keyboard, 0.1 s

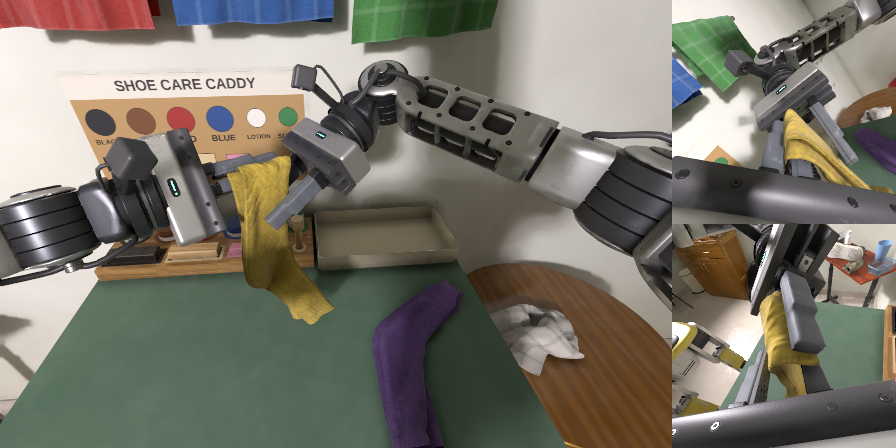R -81 219 331, -69 53 -49, -58 0 81, 32. L -82 172 354, 82 0 58, 35 79 -49, 4. Base. Head -8 36. Camera 1266, 0 59 81, 100 0 0

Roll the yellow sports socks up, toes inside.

R> x3
